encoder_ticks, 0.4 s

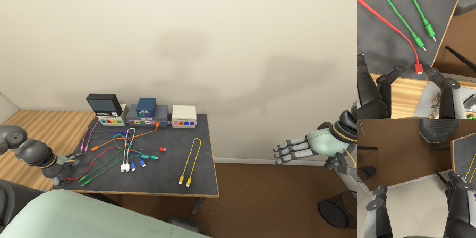R joints 144 57 -139 125 -75 21 59, 423 -329 275, 0 0 -100, 0 100 0, 126, tips 0 -75 145, 23 74 147, 0 74 147, -23 74 147. L joints 92 113 -117 115 -68 -15 109, 214 580 50, -2 8 -100, -95 -32 0, 27, tips 0 23 145, 23 -102 129, 0 -21 146, -23 -102 129. Torso joints 797. Base. Camera 128 21 700, 65 17 -75, 25 -97 0
3682,2702,468,3471,1200,2284,2716,126,0,-75,145,23,74,147,0,74,147,-23,74,147,3092,3331,719,3355,1269,1872,3292,27,0,23,145,23,-102,129,0,-21,146,-23,-102,129,797,0,0,2048

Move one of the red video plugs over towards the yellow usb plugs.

3683,2701,468,3470,1199,2285,2715,126,0,-75,145,23,74,147,0,74,147,-23,74,147,3085,3344,680,3330,1318,1870,3294,28,0,24,144,23,-102,129,0,-22,146,-23,-102,129,797,0,0,2048
